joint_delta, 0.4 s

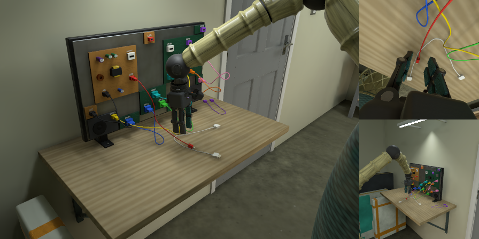R joints 132 8 38 94 -40 -60 22, 750 5 92, -6 -6 -100, 45 -89 2, 40. Torso joints 550. Camera 14 575 589, 71 -54 -45, -60 -80 1

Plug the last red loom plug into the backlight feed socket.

R481498486516488529497500
